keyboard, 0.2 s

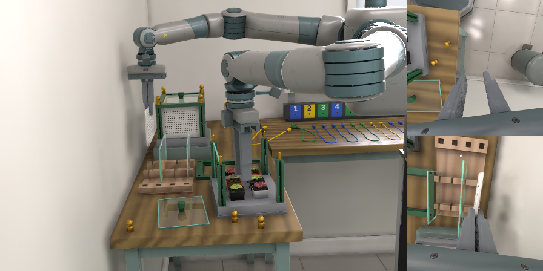R -211 346 1713, -3 100 0, -100 -3 5, 3. L 77 393 1135, 0 100 1, 24 1 -97, 33. Base. Camera 586, -1 25 97, 100 5 0

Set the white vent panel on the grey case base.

R> d26 r15 s32 e7 x3
